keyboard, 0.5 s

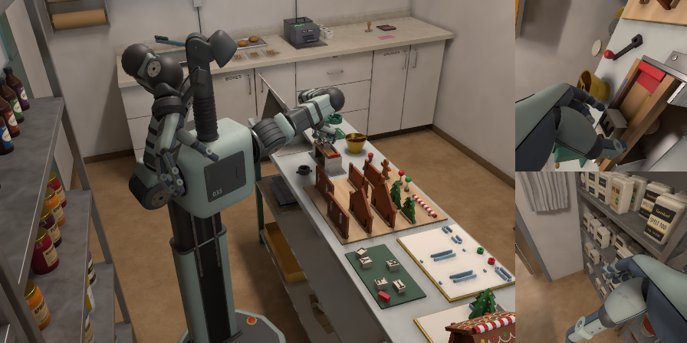R -134 424 692, 61 74 -28, -57 16 -81, 81, tips 13 -10 103, 18 89 104, 3 90 105, -11 90 102. L 250 963 1768, -7 97 24, -96 0 -27, 32, tips 13 -8 104, 13 -70 105, 5 -36 62, -8 -34 55. Base. Camera 1048, -3 53 85, 100 6 0

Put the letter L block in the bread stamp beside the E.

L> d1 r24 s2
